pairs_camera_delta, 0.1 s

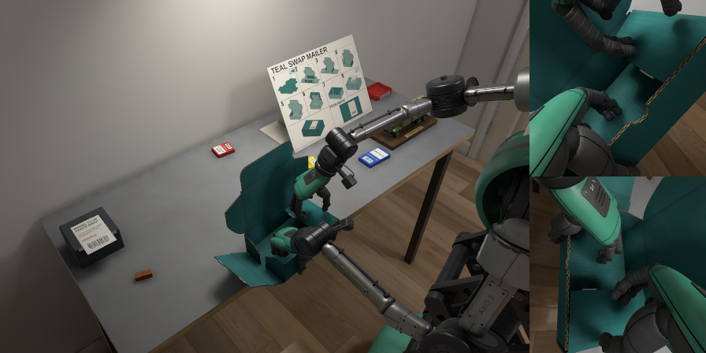R 133 93 1169, 23 66 71, -95 31 2, 45, tips 15 17 124, 24 77 125, 6 78 125, -10 40 66, -22 39 60. L 69 214 1136, -2 75 67, 50 58 -64, 71, tips 15 -5 125, 24 -91 125, 7 -91 124, -9 -40 61, -21 -39 55. Base. Camera 919, 0 -76 -65

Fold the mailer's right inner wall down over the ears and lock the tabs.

R: position x=+0 y=+1 z=+3 rotation rx=+6.5 ry=-5.9 rz=-4.3 grip=+7 thumb thumb_x=+0 thumb_y=-3 thumb_z=+0 index index_x=+0 index_y=+2 index_z=+0 middle middle_x=+0 middle_y=+6 middle_z=+0 ring ring_x=-1 ring_y=+0 ring_z=+0 little little_x=+0 little_y=-1 little_z=+0 | L: position x=+2 y=+13 z=+6 rotation rx=-2.4 ry=+1.0 rz=-1.3 grip=-1 thumb thumb_x=+0 thumb_y=+2 thumb_z=+0 index index_x=-1 index_y=+1 index_z=+0 middle middle_x=+0 middle_y=+2 middle_z=+1 ring ring_x=-1 ring_y=-1 ring_z=+0 little little_x=+0 little_y=-1 little_z=+0 | base forward=+0 left=+0 turn_left=+0.0
